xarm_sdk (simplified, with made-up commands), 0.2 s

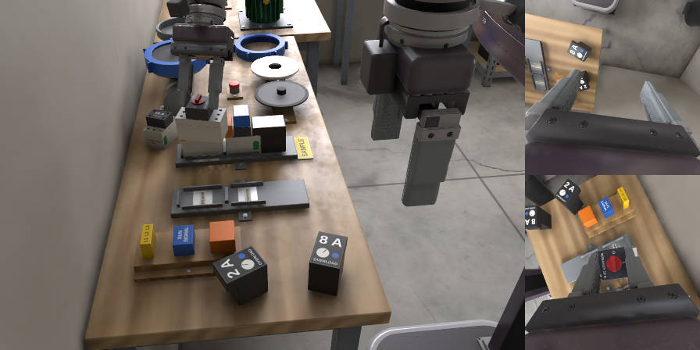R 578 -163 188, 15 56 -82, 96 -27 -1, 39. L 364 198 314, 0 0 -100, 0 100 0, 94. Base. Camera 522 557 590, -5 -78 -62, -100 8 -3
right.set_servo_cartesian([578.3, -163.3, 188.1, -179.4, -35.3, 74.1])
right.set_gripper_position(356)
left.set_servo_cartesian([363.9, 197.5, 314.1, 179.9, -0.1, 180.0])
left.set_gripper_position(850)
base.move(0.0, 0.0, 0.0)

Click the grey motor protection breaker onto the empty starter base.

right.set_servo_cartesian([579.4, -143.1, 180.5, -179.7, -35.6, 83.0])
right.set_gripper_position(4)
left.set_servo_cartesian([363.7, 197.5, 314.2, 180.0, 0.0, 180.0])
base.move(0.0, 0.2, 0.0)
